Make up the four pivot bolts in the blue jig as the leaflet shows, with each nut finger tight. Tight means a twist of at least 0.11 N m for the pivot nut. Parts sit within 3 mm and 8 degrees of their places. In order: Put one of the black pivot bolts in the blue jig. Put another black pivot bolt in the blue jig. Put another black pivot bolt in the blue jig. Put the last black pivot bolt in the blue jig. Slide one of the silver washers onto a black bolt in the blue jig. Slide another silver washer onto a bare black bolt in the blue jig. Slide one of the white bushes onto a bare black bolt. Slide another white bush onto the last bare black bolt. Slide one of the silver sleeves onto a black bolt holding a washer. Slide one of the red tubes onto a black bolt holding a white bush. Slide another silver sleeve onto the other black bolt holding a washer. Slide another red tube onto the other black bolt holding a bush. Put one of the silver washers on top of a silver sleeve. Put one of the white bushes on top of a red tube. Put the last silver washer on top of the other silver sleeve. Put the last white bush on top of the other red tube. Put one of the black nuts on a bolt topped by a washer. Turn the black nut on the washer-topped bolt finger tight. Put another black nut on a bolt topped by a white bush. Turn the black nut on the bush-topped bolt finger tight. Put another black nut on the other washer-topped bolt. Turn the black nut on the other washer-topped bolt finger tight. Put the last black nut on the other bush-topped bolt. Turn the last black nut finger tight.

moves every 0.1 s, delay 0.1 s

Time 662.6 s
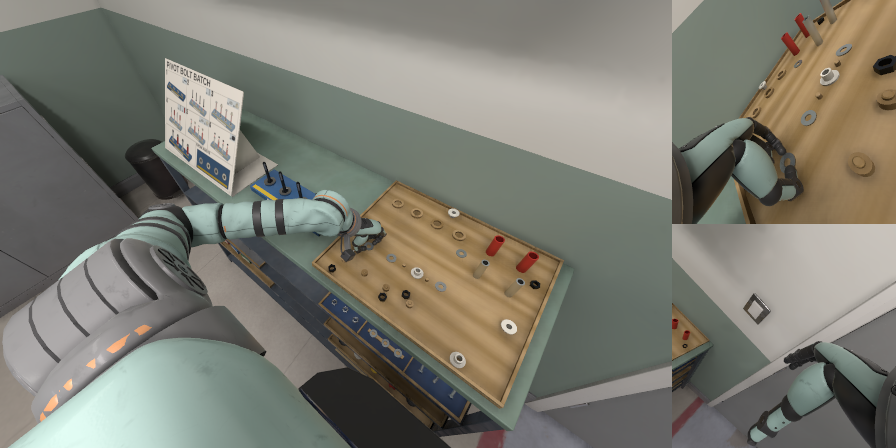C551 R627519247500600500565500576080t513490603i518589604m503590605e611518169 L514644352500600500413500451008t515477591i515447592m504466555e421590329 E540547

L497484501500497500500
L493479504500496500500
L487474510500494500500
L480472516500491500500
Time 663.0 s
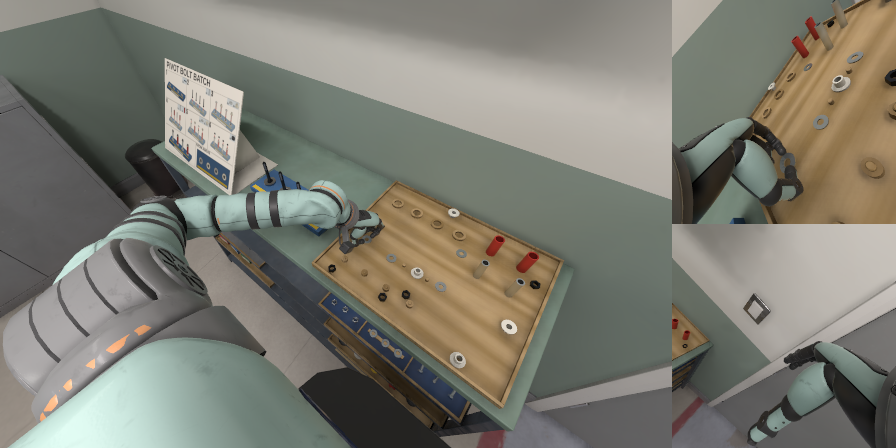C551 R627519247500600500565500576080t513490603i518589604m503590605e611518169 L511635355500600500416500446008t515477591i515447592m504466555e418585331 E540547

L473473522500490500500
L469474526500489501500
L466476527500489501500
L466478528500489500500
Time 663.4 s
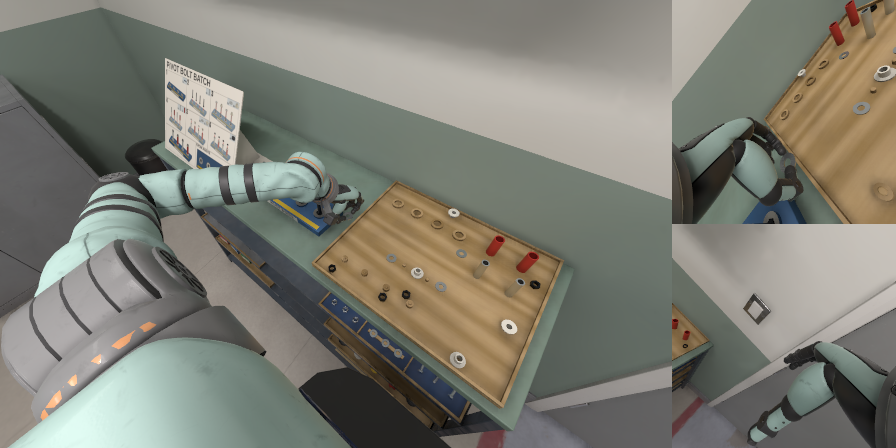C551 R627519247500600500565500576080t513490603i518589604m503590605e611518169 L498624366500600500426500433005t514475590i515450591m504466555e410571331 E540547

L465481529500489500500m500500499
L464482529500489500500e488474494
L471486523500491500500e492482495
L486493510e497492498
